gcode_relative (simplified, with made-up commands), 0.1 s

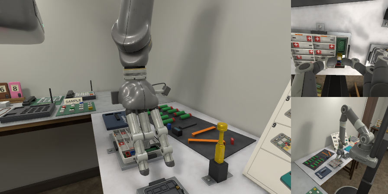R 353 -60 46, 0 -4 -100, -12 -99 4, 12, tips 0 -19 158, 30 109 169, 0 17 160, -30 109 169. Camera 184 -407 270, 47 85 -24, 87 -49 -3

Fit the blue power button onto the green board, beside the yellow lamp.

G91 G1 X13.5 Y6.7 Z2.6 A-0.2 B0.0 C2.6 S13.5
M100 (index) 0.0 2.4 -2.2
M100 (ring) 0.0 2.4 -2.2
